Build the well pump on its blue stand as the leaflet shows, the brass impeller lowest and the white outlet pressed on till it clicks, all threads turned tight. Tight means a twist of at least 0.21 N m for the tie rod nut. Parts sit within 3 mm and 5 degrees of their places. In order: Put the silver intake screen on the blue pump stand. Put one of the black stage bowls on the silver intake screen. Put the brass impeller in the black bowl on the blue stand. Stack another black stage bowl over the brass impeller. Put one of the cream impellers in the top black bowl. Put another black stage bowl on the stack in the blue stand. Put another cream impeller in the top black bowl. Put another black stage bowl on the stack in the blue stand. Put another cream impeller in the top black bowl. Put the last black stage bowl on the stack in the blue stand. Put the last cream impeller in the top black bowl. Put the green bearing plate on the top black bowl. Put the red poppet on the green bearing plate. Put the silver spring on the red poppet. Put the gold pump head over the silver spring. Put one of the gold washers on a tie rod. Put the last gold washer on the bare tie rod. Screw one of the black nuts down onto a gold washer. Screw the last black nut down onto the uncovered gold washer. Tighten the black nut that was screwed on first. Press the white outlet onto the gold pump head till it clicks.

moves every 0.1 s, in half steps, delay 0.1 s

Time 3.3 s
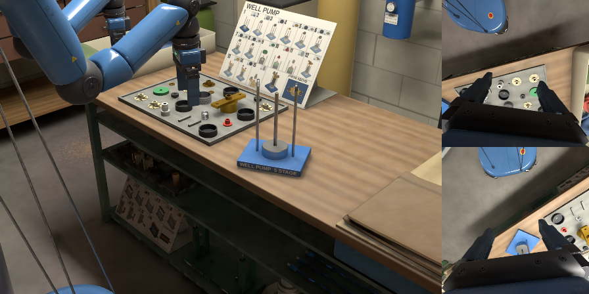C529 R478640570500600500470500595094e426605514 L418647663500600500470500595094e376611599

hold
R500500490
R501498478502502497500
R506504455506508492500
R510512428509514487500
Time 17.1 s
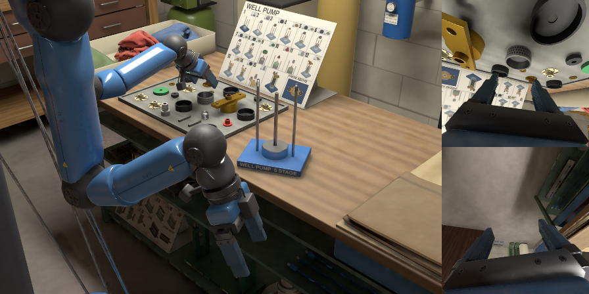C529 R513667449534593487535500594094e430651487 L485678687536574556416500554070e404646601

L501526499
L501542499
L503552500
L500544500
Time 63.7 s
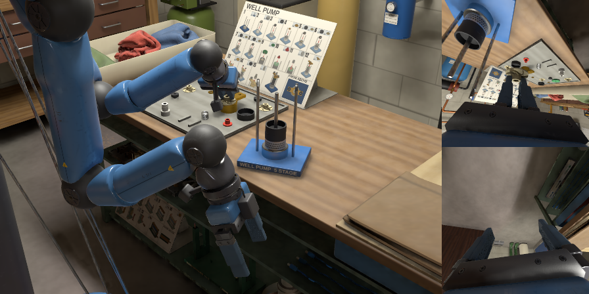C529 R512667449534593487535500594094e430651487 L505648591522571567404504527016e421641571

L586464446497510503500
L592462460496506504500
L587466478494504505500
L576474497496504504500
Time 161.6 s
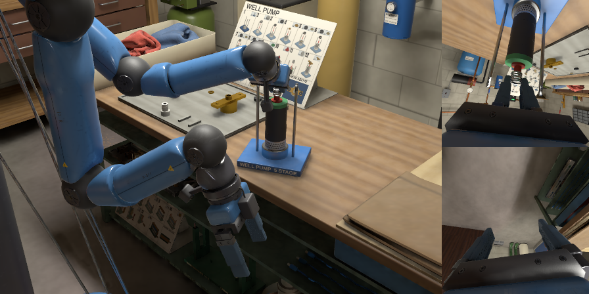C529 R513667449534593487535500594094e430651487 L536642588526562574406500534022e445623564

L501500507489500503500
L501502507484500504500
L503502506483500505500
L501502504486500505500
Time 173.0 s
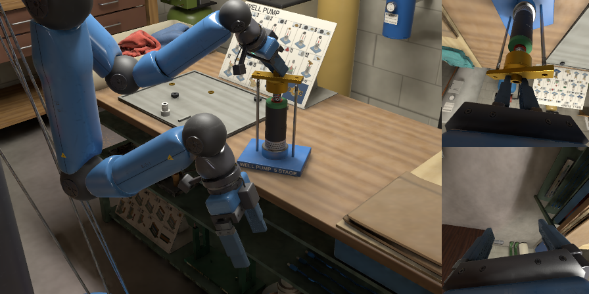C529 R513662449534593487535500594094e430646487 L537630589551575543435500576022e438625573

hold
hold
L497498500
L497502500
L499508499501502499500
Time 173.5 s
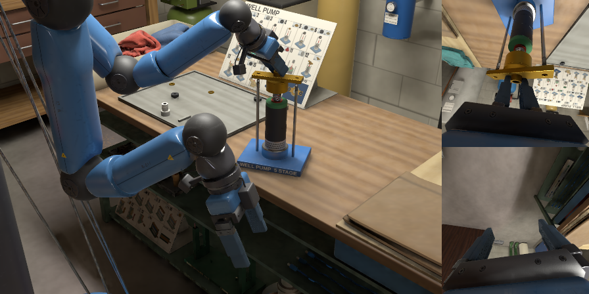C529 R513662449534593487535500594094e430646487 L537631589551575543435500576022e438625573

L497512497
L497518497
L497522500
L497520500
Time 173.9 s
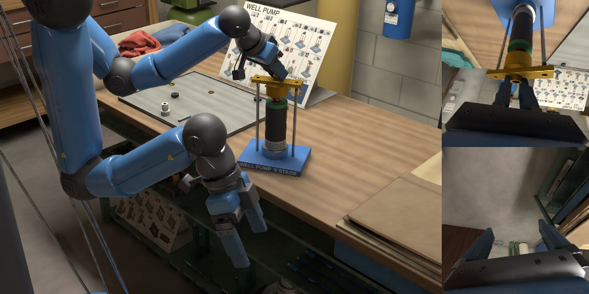C529 R513662449534593487535500594094e430646487 L537634589551574543436500577022e437627573

L499516499
L499508499
hold
hold
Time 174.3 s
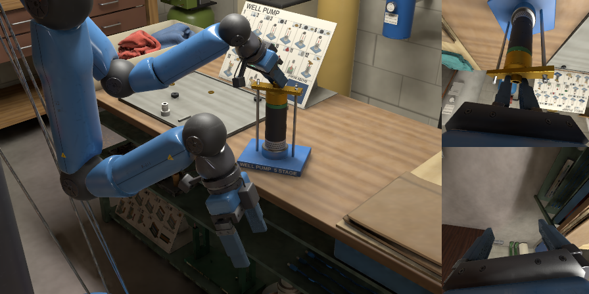C529 R513662449534593487535500594094e430646487 L537638589551574543436499577022e435628573

L497498500500500500510
hold
hold
hold
L499500499499500501500
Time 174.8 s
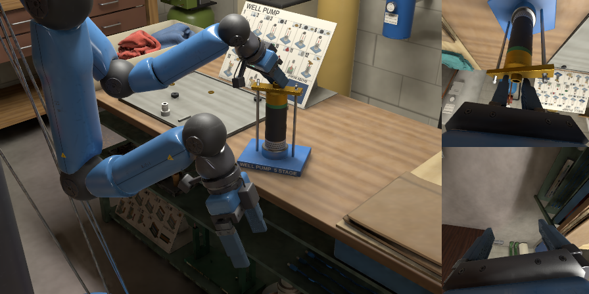C529 R513662449534593487535500594094e430646487 L537638589552574543436500577032e435628573

hold
L500500500
L492490494
L482478490
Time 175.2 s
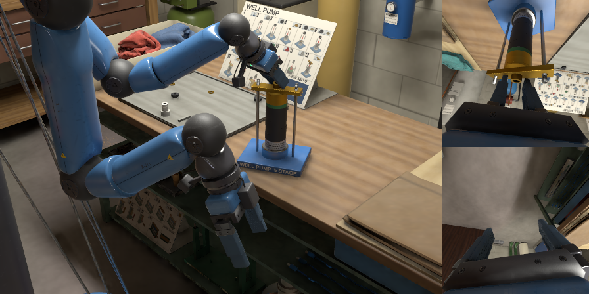C529 R513662449534593487535500594094e430646487 L537638588551574543436500577032e435628574

L468472486499498501500
L455468493497496503500
L436476517493492504500
L421490542490486507500
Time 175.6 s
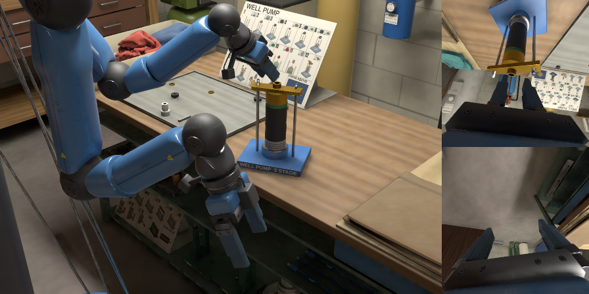C529 R512662449534593487535500594094e430646487 L529632587550576543434501575032e433629573

L416508560487482510500
L420520570487480510500
L428530576487480510500
L435538580487478510500
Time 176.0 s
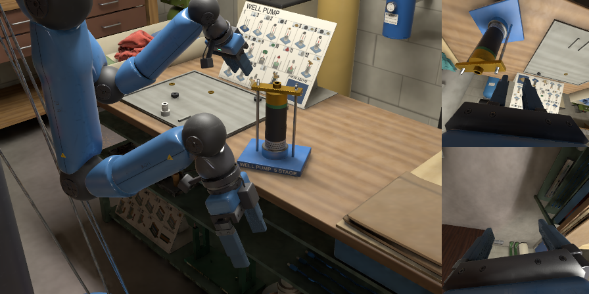C529 R512662449534593487535500594094e430646487 L511634600539582541425503566032e426634578

L441546580487478507500
L445550579487478507500
L448548579487476507500
L447548581487476507500
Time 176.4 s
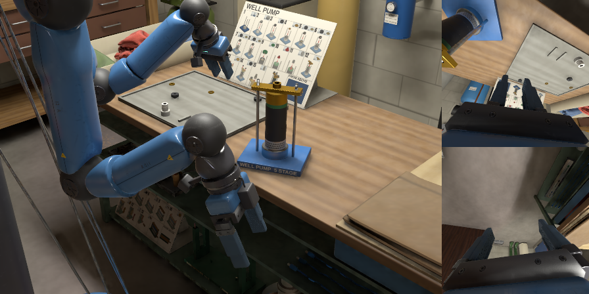C529 R512662449534593488535500594094e430646487 L497646620527589537414505550032e417638587

L447548581487476507500
L447546581486476508500
L444544580486476508500
L443544579484476507500
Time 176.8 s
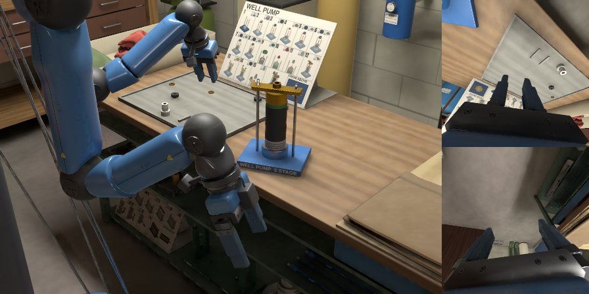C529 R512662449534593488535500594094e430646487 L487655635517593532407505535032e413640592

L443544579484474507500
L444542580483474505500
L444540580483476505500
L444540578483476505500
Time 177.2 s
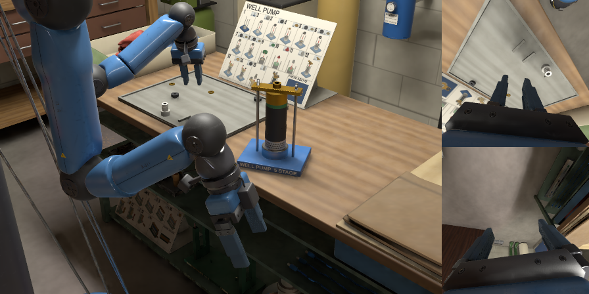C529 R512662449534593488535500594094e430646487 L473666655507598520401504514032e409639601

L444540578483476505500
L443540579483478505500
L444538578483480502500
L443538576484480501500
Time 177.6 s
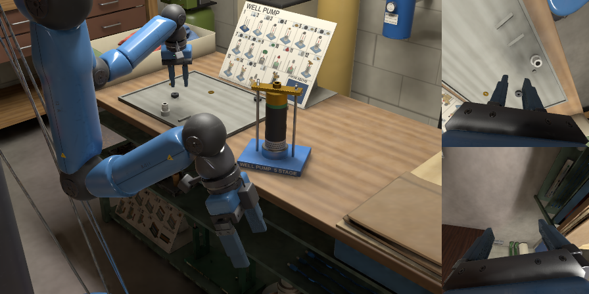C529 R512662449534593488535500594094e430646487 L462674670501600508400501498032e408637608

L443536573489484503500
L446532568493490501500
L459522550497494500500
L475512529
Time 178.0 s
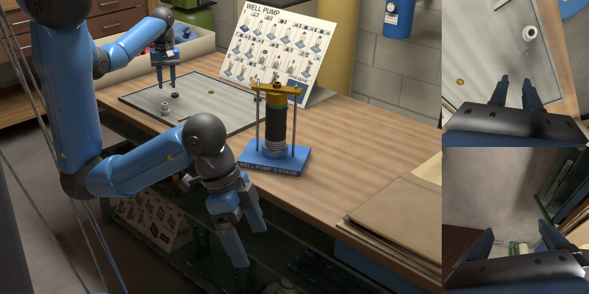C529 R512662449534593487535500594094e430646487 L450681686500600500401500488032e407634619

L488504514
hold
hold
hold
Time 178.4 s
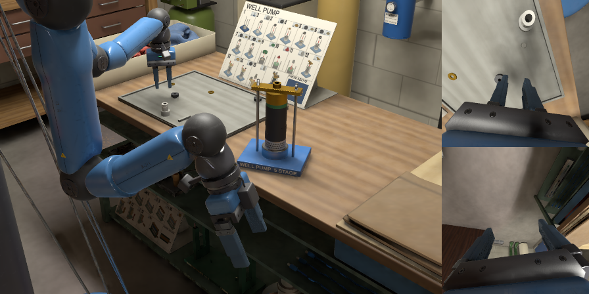C529 R512662449534593487535500594094e430646487 L448683688500600500401500487032e406633621

hold
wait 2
L501500499
hold
hold
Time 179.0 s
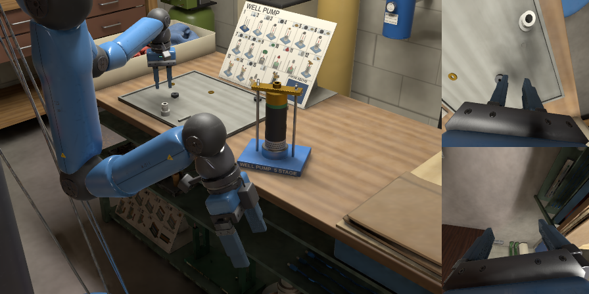C529 R512662449534593487535500594094e430646487 L448683688500600500401500487032e406633621

hold
B501504496
B506514485
B512528470
B518541457
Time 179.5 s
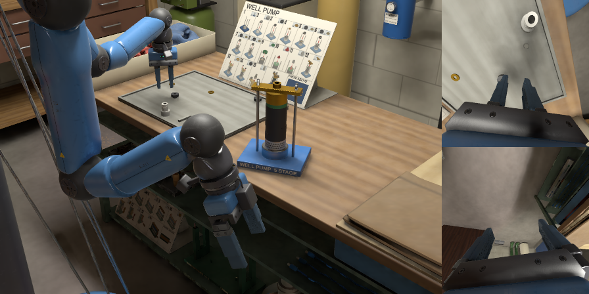C529 R511662448534593487537499593094e429646489 L451682689500600501401500489032e407633623

B521549449
B523551447
B521546451
B517537459
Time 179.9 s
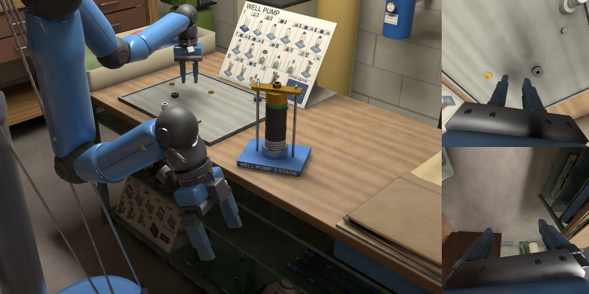C529 R497661454532593482550500587094e422646505 L473683701500600500400500504032e421633641

B511524472
B504510487
hold
hold
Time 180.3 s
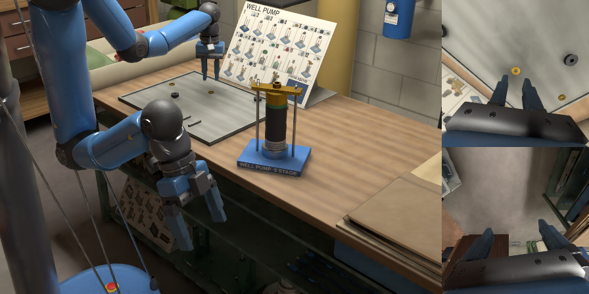C529 R491661458530593479557500582094e420646515 L489683706500600500401500513032e430633651

hold
hold
hold
hold
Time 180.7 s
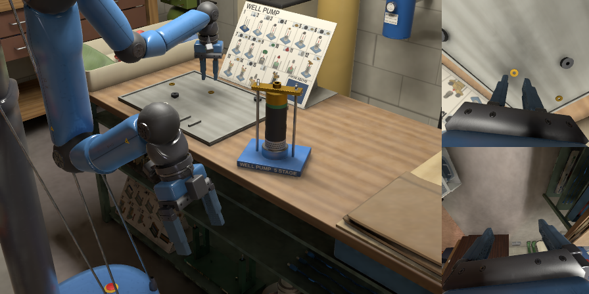C529 R490662457530593479557500582094e420646514 L487682704500600500401500513032e430633650

hold
hold
hold
L499510497
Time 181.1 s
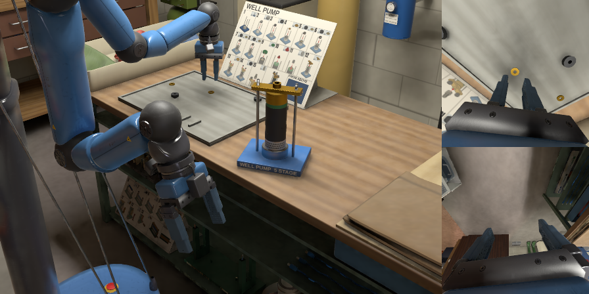C529 R490662457530593479557500582094e420646515 L488683705500600500401500513032e430633650

L502526497
L502544497
L500552496
L500544496
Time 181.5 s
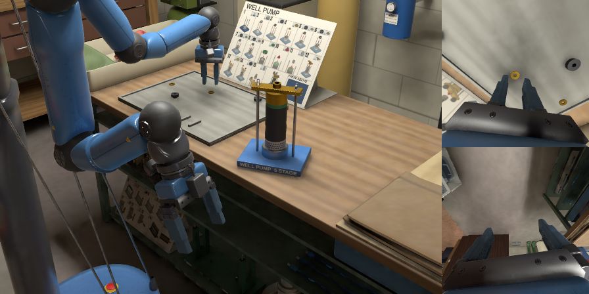C529 R490662457530593479557500582094e420646514 L488688704500600500401500513032e430633649

L501526498
L500512500
hold
hold
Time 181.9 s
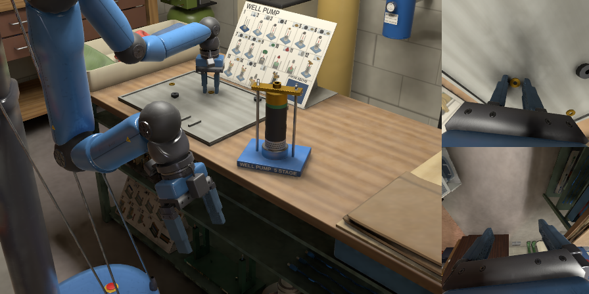C529 R490662457530593479557500582094e420646514 L488695704500600500401500513032e429634649

L500498500500500500482
hold
hold
hold
hold
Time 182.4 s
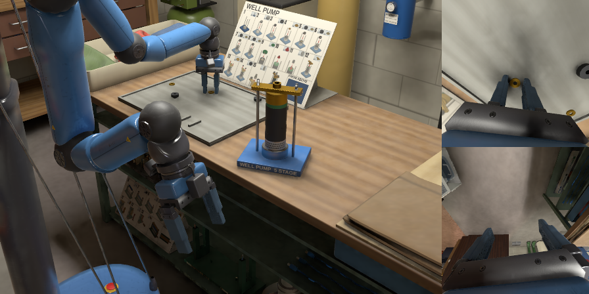C529 R490662457530593479557500582094e420646514 L488695704500600500401500513023e429634649

hold
hold
hold
R500496500 L498496499
R500486500e500486500 L498486499e500488500
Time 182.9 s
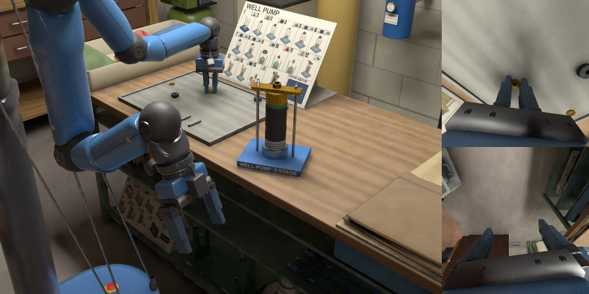C529 R490662457530593479557500582094e420646514 L488695704500600500401500513020e429634649

R500472500e499472502 L500474500e500470500
R500460500e500460500 L500460500e500460500
R498452499e504458498 L500450500e500458500
R498448499e505458496 L500448500e500458500
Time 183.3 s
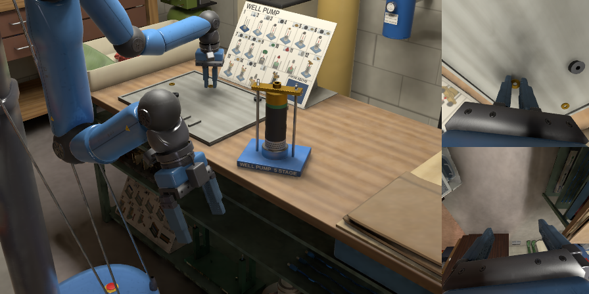C529 R490655457530593479557500582094e420641514 L488688704500600500401500513020e429629649

R500454500e501460498 L500454500e500460500
R500460500e500460500 L500460500e500460500
R500460500e500460500 L500460500e500460500
R500460500e500460500 L500460500e500460500
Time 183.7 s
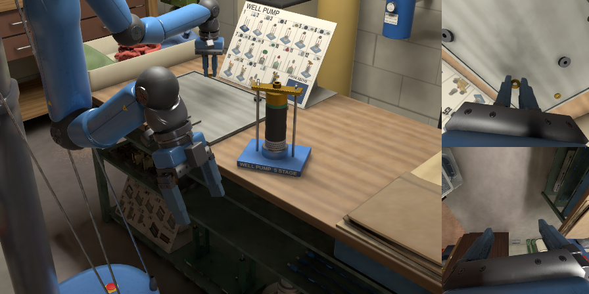C529 R490644457530593479557500582094e420632514 L488678704500600500401500513020e429619649

R500462500e500460500 L498462499e500460500
R500460500e500460500 L498460499e500460500
R500460500e499460502 L500460500e500460500
R500460500e500460500 L500460500e500460500
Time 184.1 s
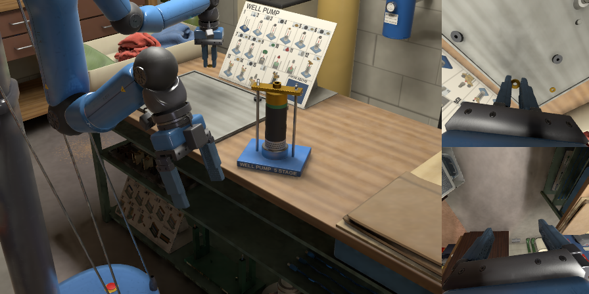C529 R490636457530593479557500582094e420623514 L488669704500600500401500513020e429611649

R500464500e499460502 L500462500e500460500
R500472500e495460504 L500470500e500460500
R498484499e495472504 L500484500e500472500
hold
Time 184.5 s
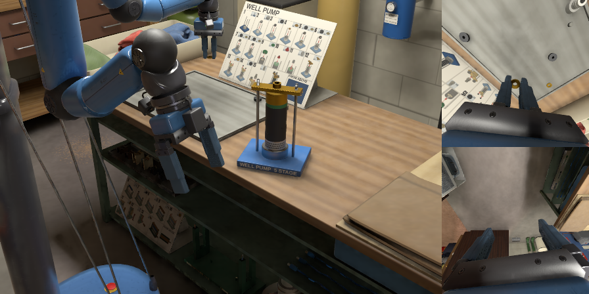C529 R490629457530593479557500582094e420614514 L488662704500600500401500513020e429602649

hold
hold
hold
L506492487
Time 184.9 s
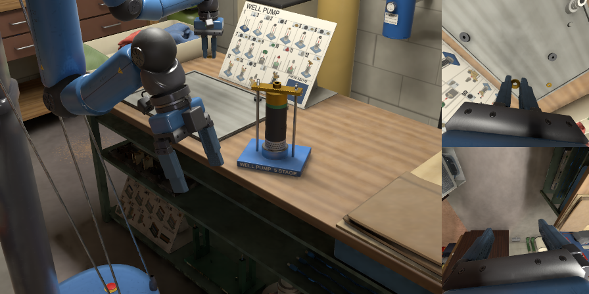C529 R490629457530593479557500582094e420613515 L488662704500600500401500513020e429601649

L514484471500502500500
L525476445500506500500
L535470422500510500500
L542468411500514500500
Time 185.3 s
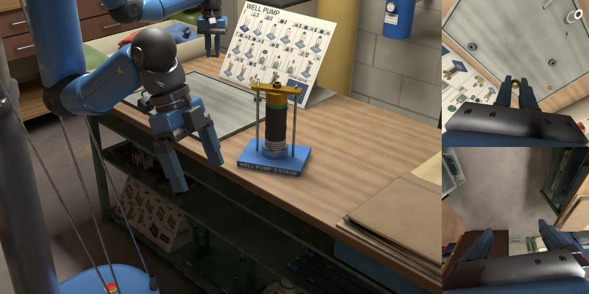C529 R490628457530593479557500582094e420613515 L492658695500600500401500516020e429602646

L543470404499518502500
L545472403497522501500
L546472404497524501500
L546472404499524502500
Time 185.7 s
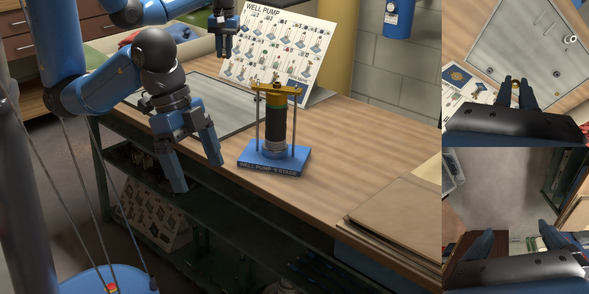C529 R490629457530593479557500582094e420613515 L502652674500600500405500530020e431603638

L546472404500524500500
L545472403498524499500
L545472403497526501500
L545472403499526502500
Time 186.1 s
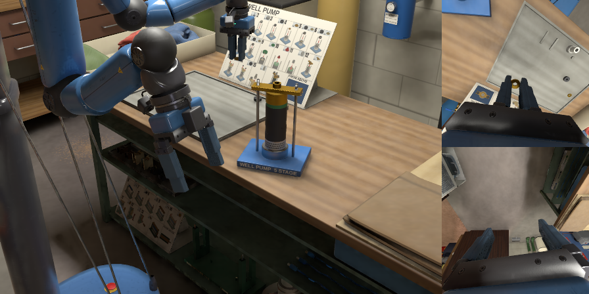C529 R490629457530593479557500582094e420613515 L512646653499600500412499547020e436602631

L546474404499526502500
L546474404500526500500
L546474404498526499500
L546476404498524499500
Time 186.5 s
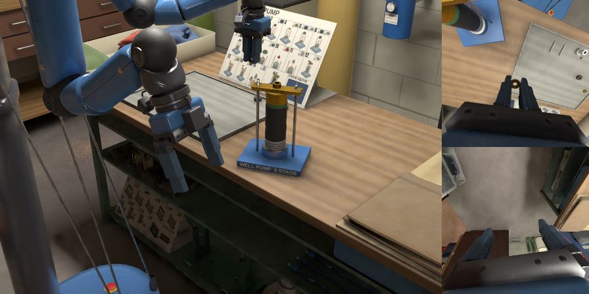C529 R490629457530593479557500582094e420613515 L523639629498600500425499566020e446598622

L549478403498524499500
L549478403498526499500
L549480403498526499500
L549482403499524497500
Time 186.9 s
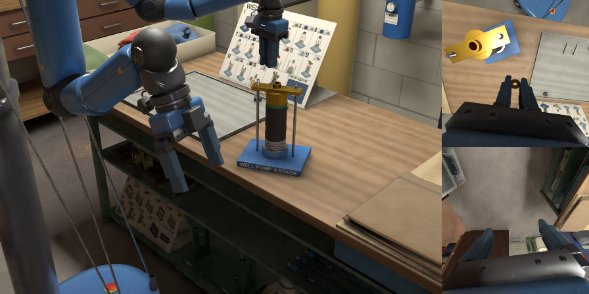C529 R490629457530593479557500582094e420613515 L533635610499600500437499577020e454592616

L547484402501522498500
L545492406501520498500
L540502414499518497500
L528510437499512497500
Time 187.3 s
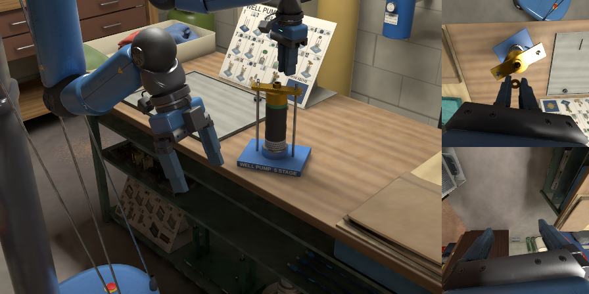C529 R490629457530593479557500582094e420613515 L543633589499600501450499587020e464581605

L515514465
L507510485
L503502499498500499500
L501500503
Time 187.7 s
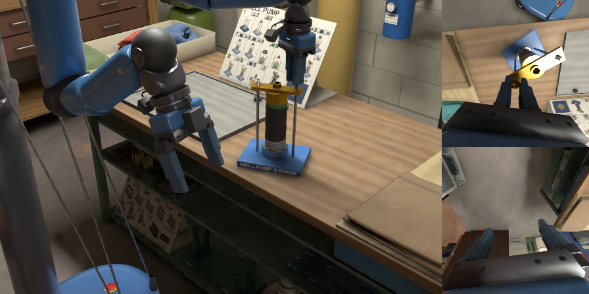C529 R490629457530593479557500582094e420613514 L546635581500600501454500589020e468574600

hold
hold
L501502503
R500500500 L503506507
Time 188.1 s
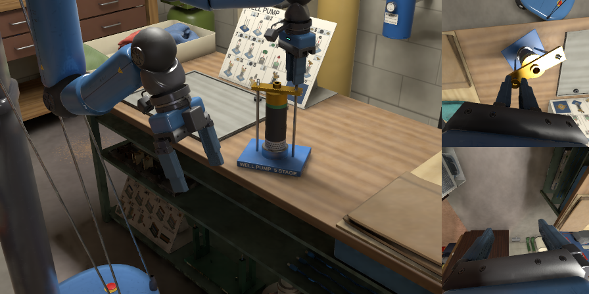C529 R490628457530593479557500582094e420613515 L546635582501600500454500589020e468575600

L503512507
L501516503
L500520500
L499526502
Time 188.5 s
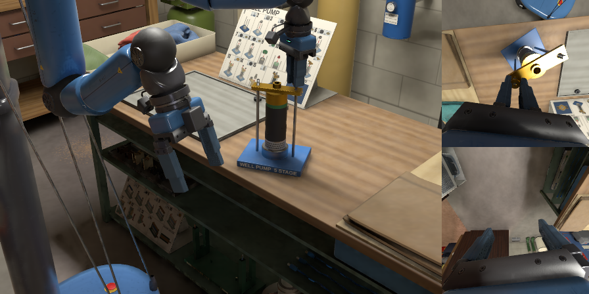C529 R490629457530593479557500582094e420613514 L547638582501600500454500589020e469574601

L502514501
hold
hold
hold
L499500502500500500510
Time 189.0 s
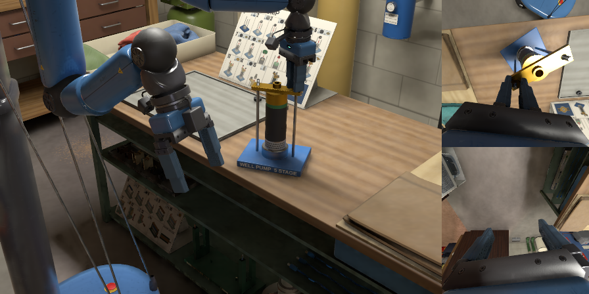C529 R490629457530593479557500582094e420613515 L547641582500600500454500589020e469573601

hold
hold
hold
hold
L500498500
